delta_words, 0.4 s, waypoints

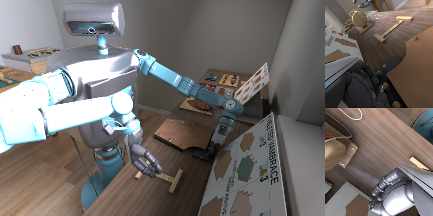R -12 408 353, 79 34 -51, -29 94 19, 12, tips 15 34 124, 21 60 125, 4 61 125. L 234 557 593, -11 99 6, 46 0 89, 12, tips 18 -28 106, 17 -66 108, 7 -43 74. Base. Camera 569, 1 49 87, 100 -1 0

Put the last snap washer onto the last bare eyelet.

R tipaway 0 open 1t500500499i500500500m500500500 L right 0 close 7t500495500i501505500m500500500 B501501500
